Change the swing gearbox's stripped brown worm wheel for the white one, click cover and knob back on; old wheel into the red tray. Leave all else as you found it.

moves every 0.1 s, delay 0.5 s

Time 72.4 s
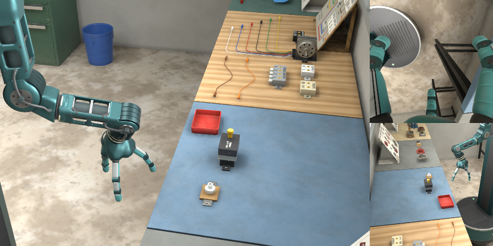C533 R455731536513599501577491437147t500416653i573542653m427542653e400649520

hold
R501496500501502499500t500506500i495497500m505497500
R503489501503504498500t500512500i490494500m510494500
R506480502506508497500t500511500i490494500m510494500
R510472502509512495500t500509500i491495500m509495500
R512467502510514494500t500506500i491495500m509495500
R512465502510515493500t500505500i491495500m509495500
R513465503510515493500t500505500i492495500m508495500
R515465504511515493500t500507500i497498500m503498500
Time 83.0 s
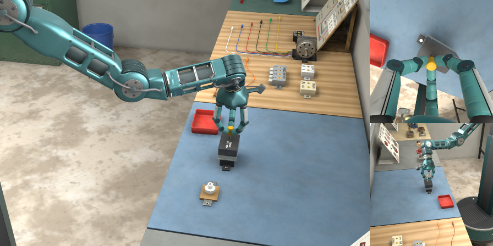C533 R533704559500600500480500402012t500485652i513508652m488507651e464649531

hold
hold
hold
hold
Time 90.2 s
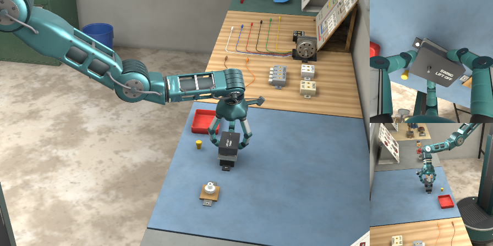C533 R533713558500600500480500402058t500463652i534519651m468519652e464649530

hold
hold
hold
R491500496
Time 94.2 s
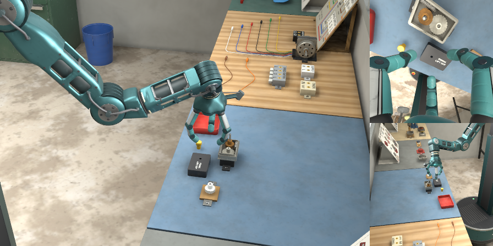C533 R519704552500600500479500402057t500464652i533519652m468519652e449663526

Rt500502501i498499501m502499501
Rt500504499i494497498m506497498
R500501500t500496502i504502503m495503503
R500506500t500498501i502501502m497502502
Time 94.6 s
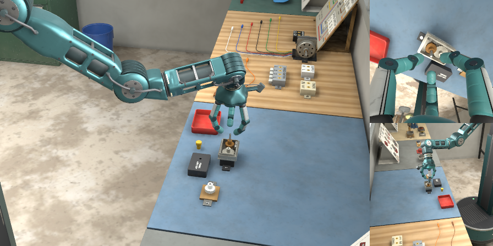C533 R533703559499600500479500402031t500477652i522513652m479512652e464649531

R500513499
R499519499
R500522500
R500520500
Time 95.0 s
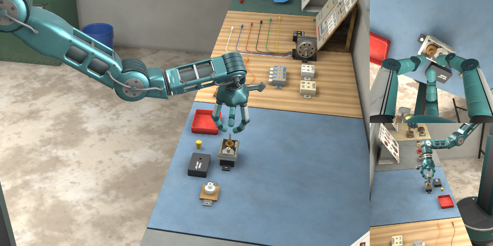C533 R533703559500600500479500402019t500481651i516509650m485508650e464648531

R500515500
R500508500
hold
hold
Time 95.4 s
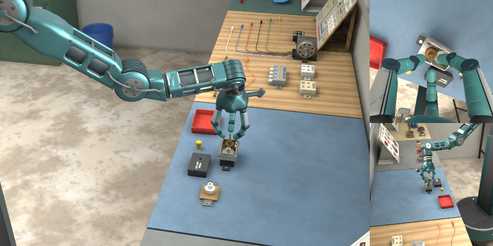C533 R533709559500600500479500402025t500479652i518511653m482511653e464648531

Rt500502500i497498500m503498500
Rt500505500i495497500m505497500
hold
Rt500505500i495497500m505497500
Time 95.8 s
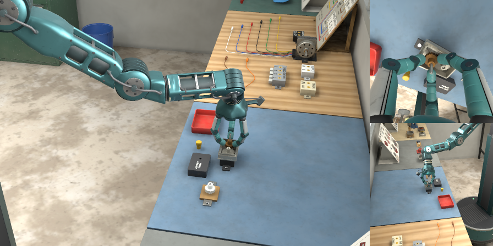C533 R533714559500600500479500402025t500479652i518511653m482511653e465648531

Rt500504500i495497500m505497500
Rt500504500i495497500m505497500
Rt500499500i499499499m505497499
Rt500503498i495497497m504498497
Rt500506497i491495495m508496495
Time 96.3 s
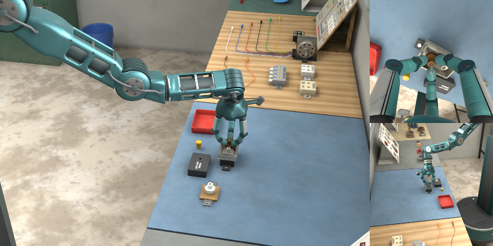C533 R533714559500600500479500402016t500484652i514508653m486508653e465648531

Rt500507497i491494495
hold
hold
R500501500
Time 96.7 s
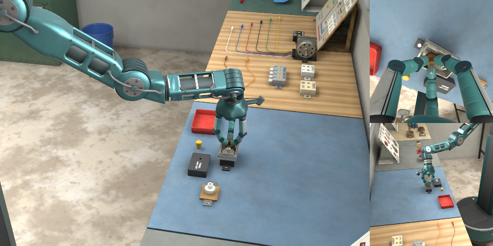C533 R533714559500600500479500402011t500485653i512507653m489506653e465648531

Re500495500
Re502488500
Re503481500
Re504477501
R500500500e505476501
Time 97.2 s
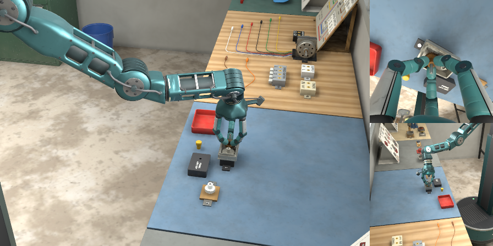C533 R533714559500600500479500402009t500487652i511507653m490506652e465648531

Re506477501
R500499500e505482501
Re502491500
hold
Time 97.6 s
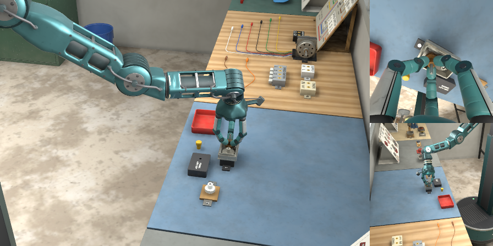C533 R533714559500600500479500402009t500487652i511507653m490506652e466643531

hold
R501488500
R501476501500501499500
R499465502501502499500
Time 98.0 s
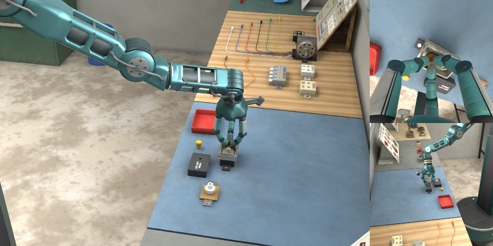C533 R533714559500600500480500402009t500487652i511507653m490506652e468634531

R498460505502504499500t500506497i491494495m509495495
R495472511505510498500t500507497i489493494m510494494
R493489518507514496500t500508496i488492493m511494494
R491499521508516496500i488492493
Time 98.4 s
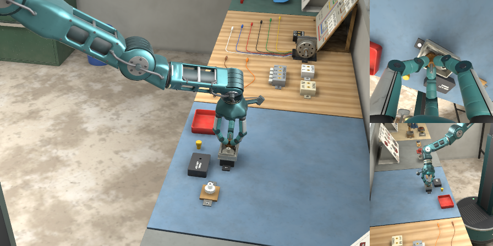C533 R533712559500600500479500402009t500487652i511507653m490506652e468634531

R492500521508517496500t500506497i490493494m509495495
R492501520508517496500t500505498i492494495m507496496
R492501520508517495500i491494495
R492500520508517495500i492494495
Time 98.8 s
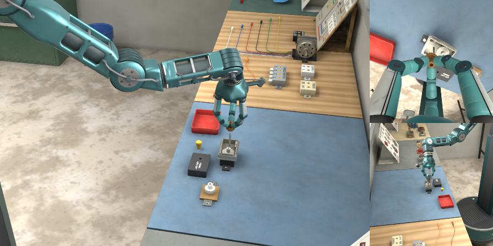C533 R532699561503600504472504404008t500487652i511506653m490506652e461643531

R492500520508517495500i491494495
R492501520508517495500
R491501520508517495500i492494495
R492501520508517495500
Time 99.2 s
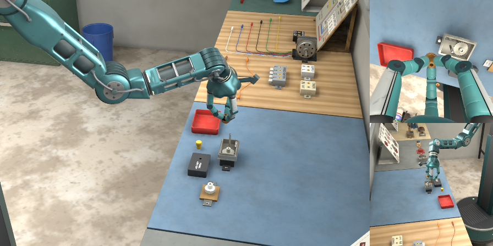C533 R529698571511598514450517415008t500487652i511506653m490506652e450652532

R493501520507516496500t500506497i491494495
R495500514505511497500
R498499506503505498500i492494495
Ri492494495
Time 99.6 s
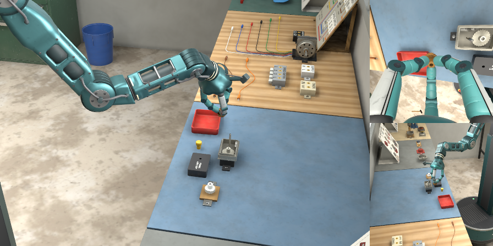C533 R526698579523595521433531433009t500486652i511506653m490506652e440658534

Rt500505498i492494496
Ri492494496
Ri492494496
R500501500i492493495
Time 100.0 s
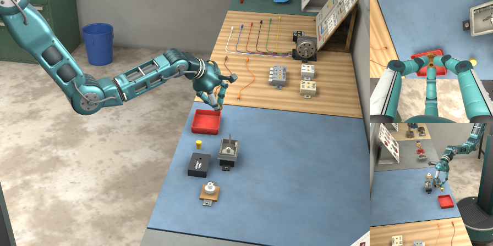C533 R524698587533591524422541452009t500487652i511506653m490506652e432662536

R500506500i492493495e500505500
R500513500i492493495e500513500
R500520500i492493495e500520500
R500521500i492493495e500522500
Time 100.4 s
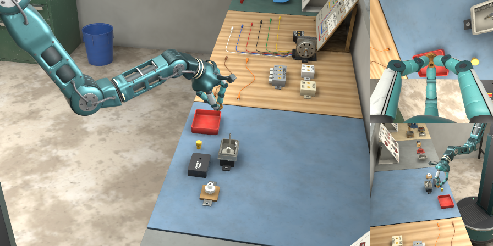C533 R524698587534591525422542453009t500487652i511507653m490506652e432662536

R500517500i492493495e500519500
R500510500i492493495e500511500
Ri492493495
Ri492493495
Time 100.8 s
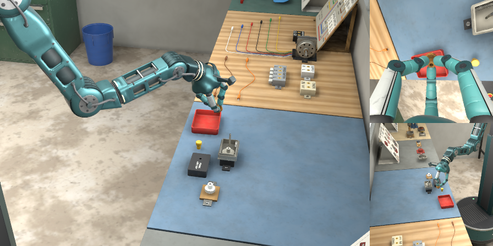C533 R524701587534591525422542453009t500486652i511507653m490506652e432664536

Ri492493495
Ri492493495
Ri492493495
R499500503500498500500t500506497i492493495m507496497
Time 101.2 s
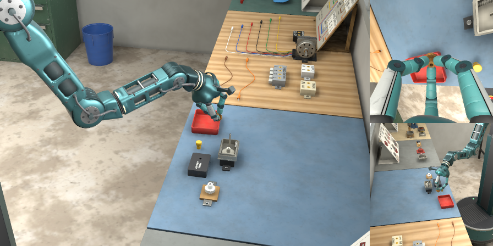C533 R524708587534591525422542453009t500486652i511507653m490506652e432672536

R498500507500495499500i492493495
R497499514500491498500i492493495
R495499520500487498500i492493495
R495500523500485498500i492493495m507496496
R495501523500484497500i492493495
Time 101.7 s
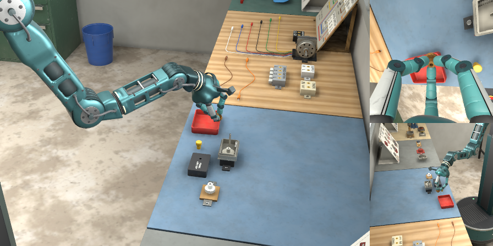C533 R524708587534591525422542453009t500486652i511506653m490506652e432672536

R496503518501487498500i492493495
R497507512501491499500i492493495
R499506506i492493495
Ri492493495
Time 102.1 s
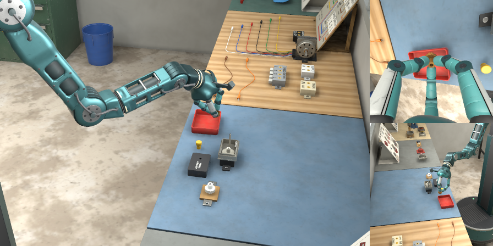C533 R522708594532590529431543442009t500487652i511506653m489506653e433671537

Ri492493495
Ri492493495
Ri492493495
R500507501500499500500i492493495
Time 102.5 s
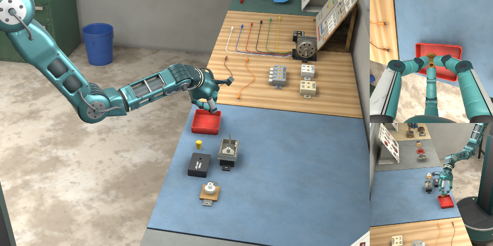C533 R520710601529589535443545431009t500487652i511507653m490506652e435670538

R500516503i492493495
R501521503i492493495
R501521503i492493495
R501518502i492493495
R500513501i492493495
R500506500i492493495
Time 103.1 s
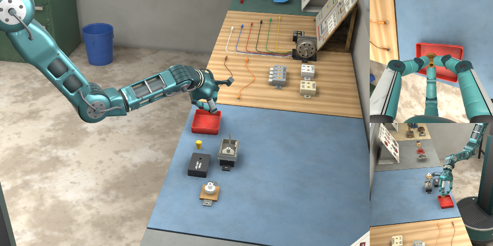C533 R520712602529589535443545431009t500487652i511507653m490506652e435669539

R499502500t500505498i492494496m506497497
Rt500502499i497497498m503498499
Rt500499500i501500500m499500500
Rt500499500
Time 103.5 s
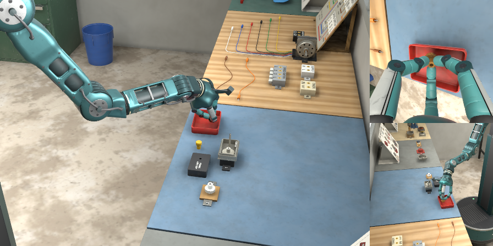C533 R521720603528589535444545431009t500487652i511507653m490506652e437669540

Rt500498500i501501500m498501500
Rt500498500i502501500m498501500
Rt500496500i504502500m497502500
Rt500494500i507504500m494504500
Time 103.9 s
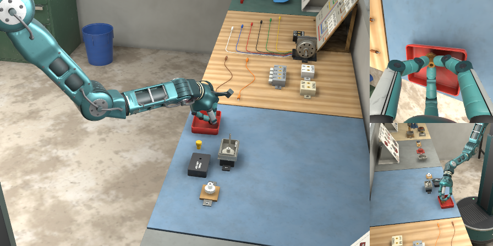C533 R521722603529589535444545431009t500486652i511507653m489506653e437669540

Rt500496500i505503500
hold
hold
hold
R499491498i499500500
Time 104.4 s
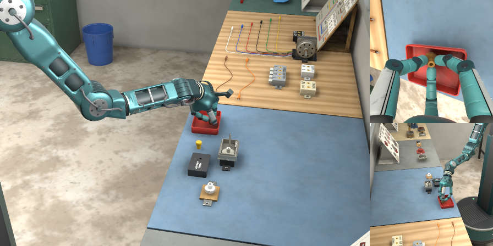C533 R521722603529589535444545431015t500483652i514508653m487508653e437669540

R497481494
R496475484498499501500
R496475474496498502500
R498483462495496503500
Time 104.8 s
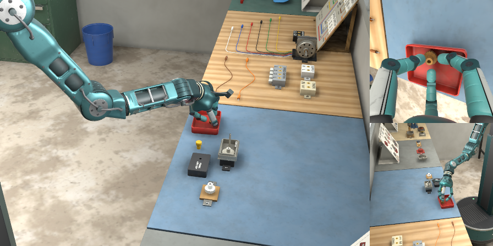C533 R521722603529589535444545431026t500479652i519511653m482511653e437669540

R499495453494495504500
R499500449493495505500
R499500449493495505500
R499500449493495504500
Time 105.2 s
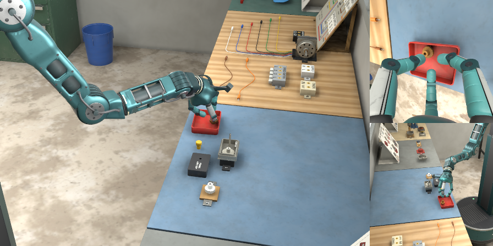C533 R519714598528590534444544430026t500479652i518511653m481511653e435670538

R499500449492494504500
R499500449492494505500
R500500449493495505500
R499500449493495505500
